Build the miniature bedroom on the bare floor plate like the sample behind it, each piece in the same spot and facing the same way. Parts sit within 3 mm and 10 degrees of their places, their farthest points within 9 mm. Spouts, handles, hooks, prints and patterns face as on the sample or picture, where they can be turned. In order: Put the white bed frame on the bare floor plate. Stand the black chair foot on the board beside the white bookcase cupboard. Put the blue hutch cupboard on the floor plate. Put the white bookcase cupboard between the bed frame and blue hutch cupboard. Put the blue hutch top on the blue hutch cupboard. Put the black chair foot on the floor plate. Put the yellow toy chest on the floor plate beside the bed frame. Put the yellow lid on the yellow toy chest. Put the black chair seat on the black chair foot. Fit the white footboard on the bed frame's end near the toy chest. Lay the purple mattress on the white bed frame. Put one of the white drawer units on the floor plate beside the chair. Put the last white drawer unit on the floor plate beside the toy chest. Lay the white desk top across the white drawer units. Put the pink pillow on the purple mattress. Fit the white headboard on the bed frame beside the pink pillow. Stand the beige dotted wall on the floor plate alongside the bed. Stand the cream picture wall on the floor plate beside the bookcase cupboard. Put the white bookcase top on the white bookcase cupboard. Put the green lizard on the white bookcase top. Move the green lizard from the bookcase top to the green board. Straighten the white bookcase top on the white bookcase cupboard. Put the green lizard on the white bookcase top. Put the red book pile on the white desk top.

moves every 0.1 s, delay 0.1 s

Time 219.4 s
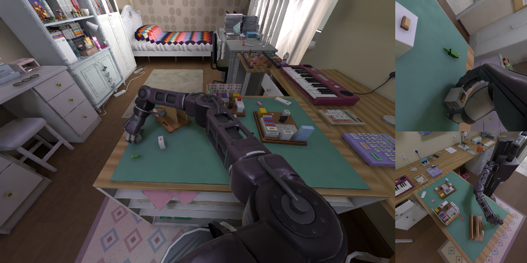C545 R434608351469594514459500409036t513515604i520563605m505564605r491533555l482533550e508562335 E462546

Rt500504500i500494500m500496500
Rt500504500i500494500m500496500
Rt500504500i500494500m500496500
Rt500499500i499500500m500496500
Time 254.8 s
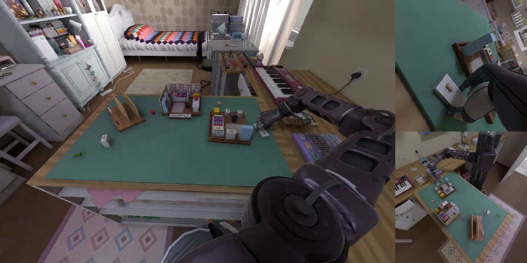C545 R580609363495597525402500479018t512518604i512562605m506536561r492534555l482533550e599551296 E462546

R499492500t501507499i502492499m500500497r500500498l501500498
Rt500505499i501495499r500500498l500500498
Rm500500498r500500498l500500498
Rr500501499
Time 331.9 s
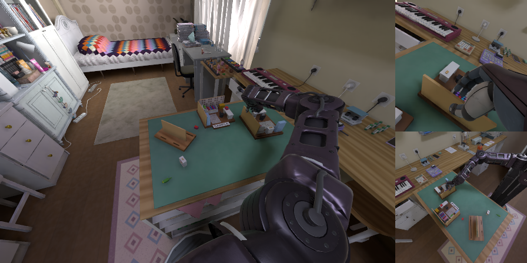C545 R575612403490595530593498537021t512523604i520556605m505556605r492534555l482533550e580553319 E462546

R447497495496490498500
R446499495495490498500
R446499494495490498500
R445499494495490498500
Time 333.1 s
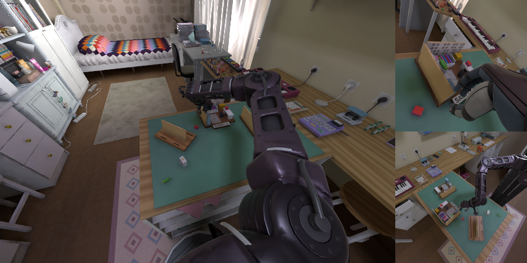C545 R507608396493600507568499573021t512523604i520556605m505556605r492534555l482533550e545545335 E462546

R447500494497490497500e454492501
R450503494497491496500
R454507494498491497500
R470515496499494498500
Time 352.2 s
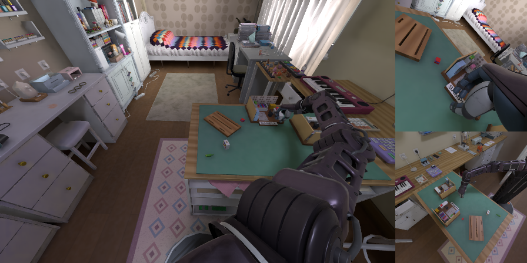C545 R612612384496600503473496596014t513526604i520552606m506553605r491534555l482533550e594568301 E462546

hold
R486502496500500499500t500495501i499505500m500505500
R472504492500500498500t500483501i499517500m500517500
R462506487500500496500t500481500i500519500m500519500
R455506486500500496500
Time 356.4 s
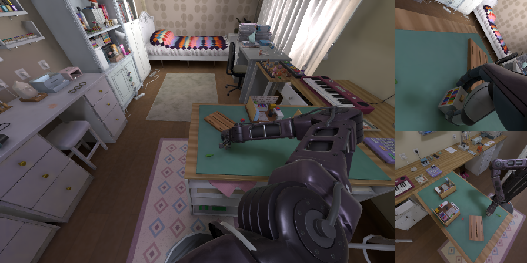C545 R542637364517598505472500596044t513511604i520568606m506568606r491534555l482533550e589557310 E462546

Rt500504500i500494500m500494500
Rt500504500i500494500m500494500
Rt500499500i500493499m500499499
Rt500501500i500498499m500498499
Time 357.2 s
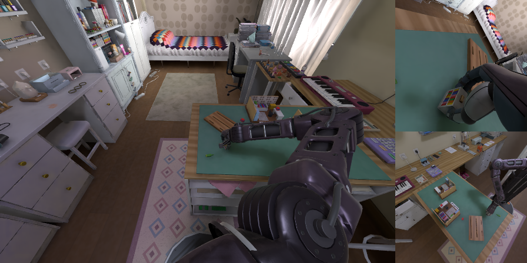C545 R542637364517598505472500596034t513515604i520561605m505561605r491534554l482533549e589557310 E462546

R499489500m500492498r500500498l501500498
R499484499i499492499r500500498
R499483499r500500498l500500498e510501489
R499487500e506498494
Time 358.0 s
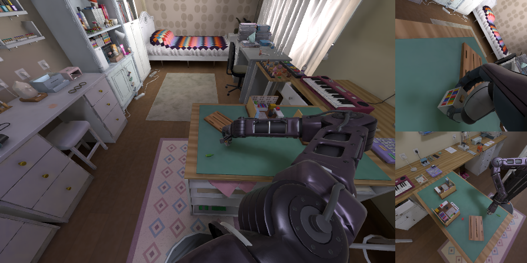C545 R542629364517598505472500596033t513515604i520561606m505561605r492534549l482533545e592557306 E462546

hold
R499501500
hold
B500493500
Rr500501499l500501499 B500482500
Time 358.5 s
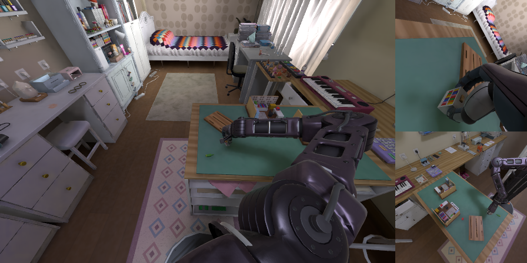C545 R542629365517598505472500596033t513515604i520561606m505561605r492535548l482534544e593557307 E462546

B499470499
B499460499
B499453499
B499450499
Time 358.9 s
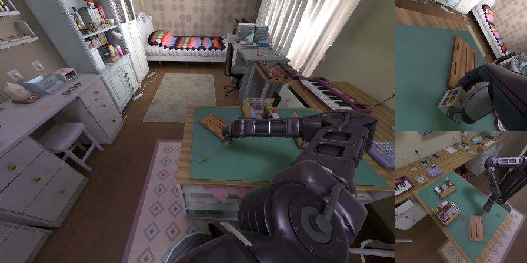C545 R542629365517598505472500596033t513515604i520561606m505561605r492536547l482535543e591557305 E462546

B499451499
B499456499
B499463500
B499472500
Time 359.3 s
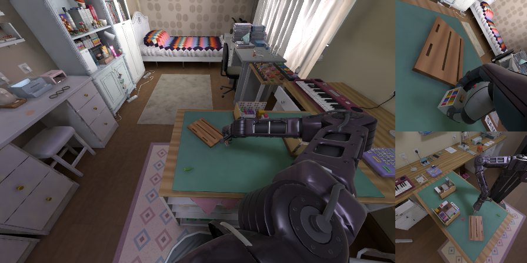C545 R542630364517598505472500596033t513515604i520561606m505561605r492536547l482535543e592557306 E462546

B499484500
hold
hold
hold
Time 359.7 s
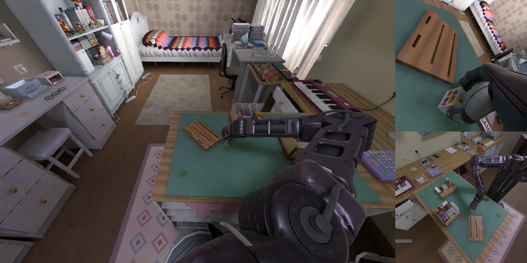C545 R541629364517598505472500596033t513515604i520561606m505561605r492536547l482535543e592557306 E462546

Rt500514497m500492497
hold
hold
hold
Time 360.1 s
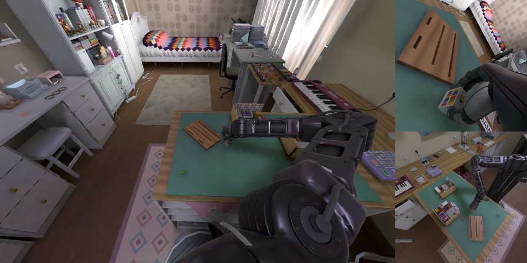C545 R542629364517598505472500596033t512515604i520560606m505560605r492536547l482535543e592557306 E462546

hold
R507498498500505500500
R517496497500509500500
R524494496500513500500e511498486
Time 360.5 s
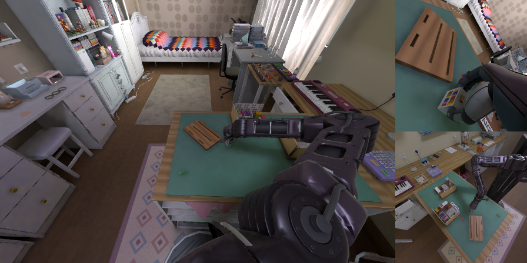C545 R544629364517598504477500597033t512515604i520560606m505560605r492536547l482535543e593557305 E462546

R527492495500516500500e511497484
R530491494500517499500e511498483
R531490495500518499500e511502481
R533491494500518500500e511501480
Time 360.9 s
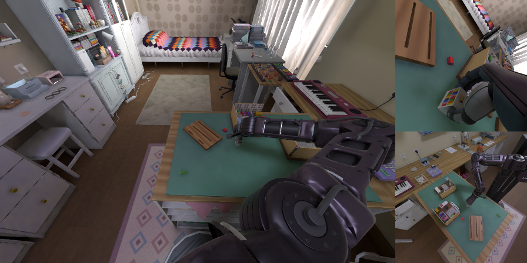C545 R557625362518598500500500600033t512515604i520560606m505560605r492536547l482535543e597557299 E462546

R533491494500518500500e509501482
R533491494500518499500e508501483
R532491495500518499500
R531491495500519500500e505495489
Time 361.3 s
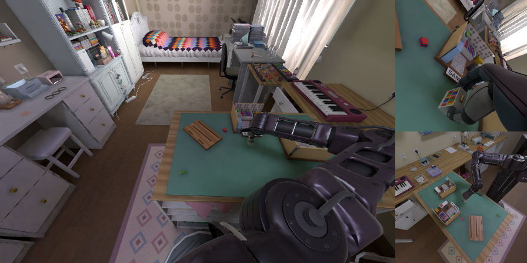C545 R573620359516598494530500595033t512515604i520560606m505560605r492536547l482535543e602558289 E462546

R532491495500518500500e504491491
R532491495500518499500e504487492
R532491495500518499500
R532491494500518499500
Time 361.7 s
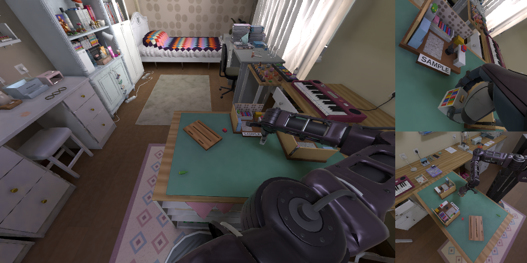C545 R586617357514599491552500586033t512515604i520560606m505560605r492536547l482535543e603555287 E462546

R532491494500518500500
R533490495500518500500
R533490495500518499500
R532491494500518499500
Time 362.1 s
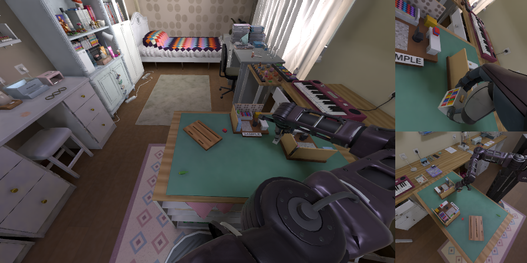C545 R602612354511599487575501566033t512515604i520560606m505560605r492536547l482535543e605554282 E462546

R532490494500519499500e493452510
R532490495500519499500e491447513
R533489495500520499500e490459514
R533490495500519500500e493478509
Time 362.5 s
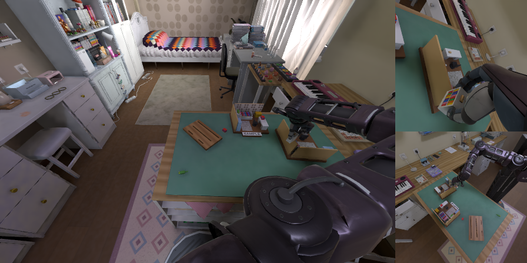C545 R614607352508598484589500546033t512515604i520560606m505560605r492536547l482535543e603542284 E462546

R534492494500518500500e494486508
R534493494500518499500e493488510
R533494494500518499500e492491514
R532498494500518499500e492496516
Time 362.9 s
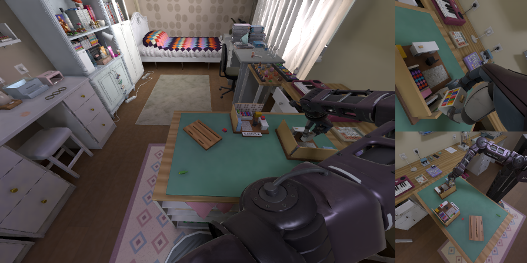C545 R631604349502599483599501517033t512515604i520560606m505560605r492536547l482535543e599533290 E462546

R531502494500517499500e492501517
R527510495500516499500e493510520
R521519496500514500500e494518519
R512525498500508500500
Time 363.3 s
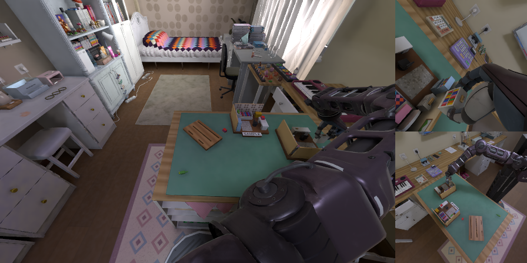C545 R642607347499598483600501495033t512515604i520560606m505560605r492536547l482535543e597535296 E462546

R504528499500503499500
R499527499500501499500
R498524500
R499514500
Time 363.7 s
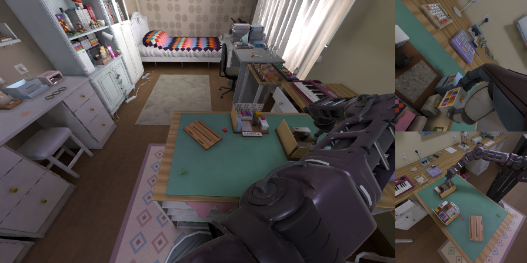C545 R644618347498598483599501490033t512515604i520560606m505560605r492536547l482535543e595542301 E462546

hold
hold
hold
hold
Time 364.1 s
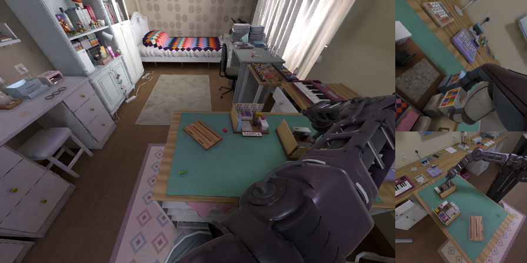C545 R644620347498598483599500490033t512515604i520560606m505560605r492536547l482535543e595544302 E462546

hold
R498501499
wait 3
R498502500501501499500
R497504500502501498500t502514498i500494499
R498504500
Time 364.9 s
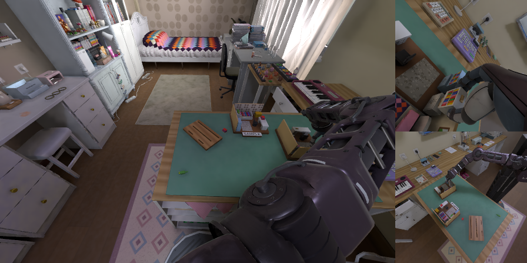C545 R644621347498599483599500489033t512515604i520560606m505560605r492536547l482535543e595544302 E462546

R499503500
R499503500
R499503499
R499503499
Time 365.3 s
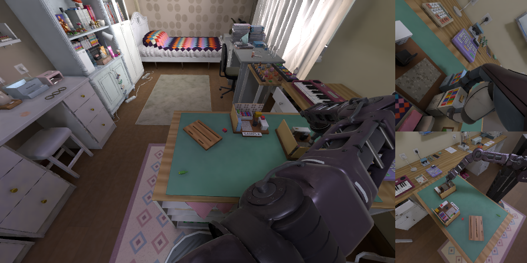C545 R644622347499599484599499489033t513515605i520560606m505560605r492536547l482535543e595545303 E462546

R498503500
hold
hold
R499501499
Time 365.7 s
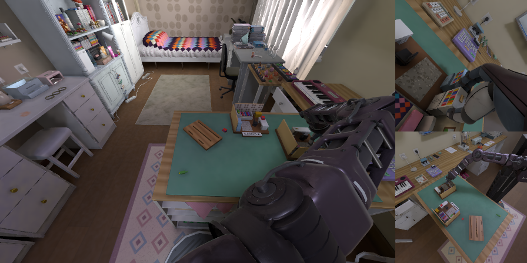C545 R644623347499599484599499489033t513515605i520560606m505560605r492536547l482535543e595545303 E462546

hold
Rt501519496i499492498m499491497
R499501500t502531490i498486496m499485494r500500501l500500501
Rt504540483i498481494m499481492
Rt504541483i498481494
R499502499t505541482i498480493m500480491r499501499l500500499
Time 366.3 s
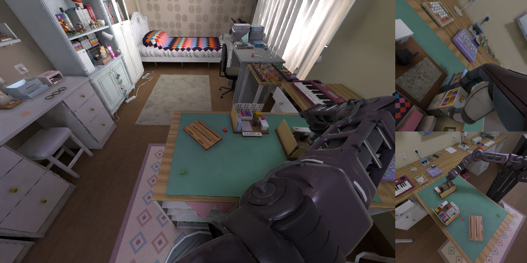C545 R644623347499599484599499489031t513516604i520560605m505560605r492536548l481535544e595545303 E462546

R499505499501500501500
R500507499501500502500
R500509500
R499510500500499501500
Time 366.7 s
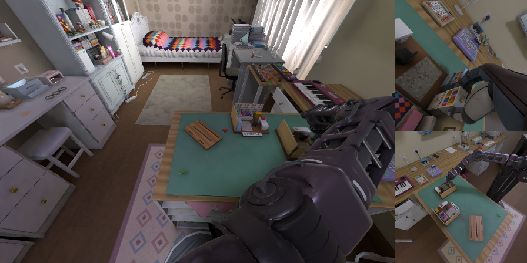C545 R644624347498599486599501489031t512516604i521559605m507560604r491536547l481535543e595546303 E462546

R499510500
hold
hold
R498505500t505532489i497486496m498484494
R498502500t502512498i499495499m499494499
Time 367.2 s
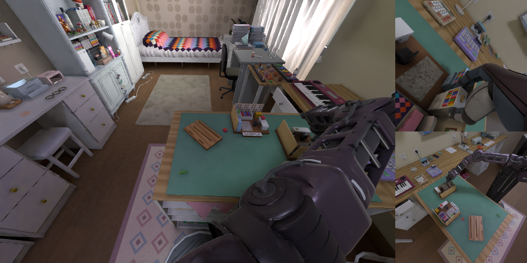C545 R645624347497599486599501489031t511515604i521558605m507559604r491536547l481535543e595547304 E462546

R498502500t500499500i500501500m500501500
R498501500t500497500i501503500m500503500
R498500499t500496500i500505500m501505500
R498498499t501493499i499510500m500510500r500499503l501499503
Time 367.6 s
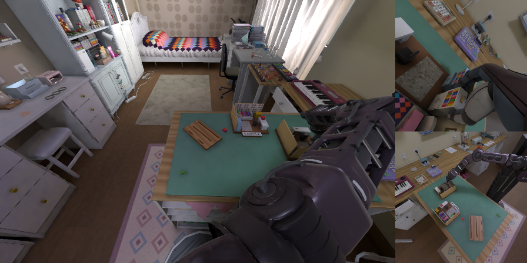C545 R644624347497599486599501490035t511513604i521560605m507561605r491536547l481535543e594546303 E462546

R499490499t502496500i499508500m499511500l500499503
R499483500t501499500i499504500m498505500r500498506l501498505
R498482500m498499500r500499503l500500503
R499484499t500502500
